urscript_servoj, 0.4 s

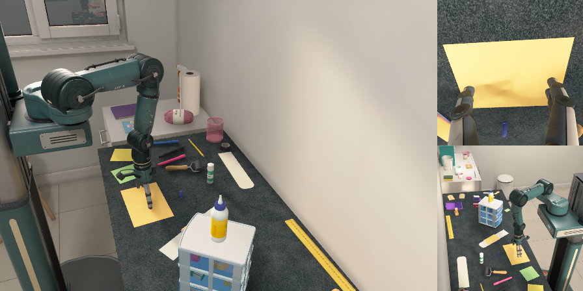R joints 66 -92 81 116 1 -17 -68, 299 -39 37, 0 0 -100, -6 100 0, 106, tips 0 -64 122, 10 63 123, -10 63 123. Torso joints 810. Camera 154 -1012 834, 34 78 -52, 93 -37 4
servoj([1.1515, -1.6088, 1.4157, 2.0259, 0.0095, -0.2978, -1.1867])
rq_move(0)
set_thumb([0.000, -0.064, 0.122])
set_index([0.010, 0.063, 0.123])
set_middle([-0.010, 0.063, 0.123])
set_torso([0.810])

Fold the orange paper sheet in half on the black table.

servoj([1.1504, -1.6029, 1.4220, 2.0178, 0.0111, -0.2968, -1.1925])
set_thumb([0.000, -0.063, 0.122])
set_middle([-0.010, 0.062, 0.123])
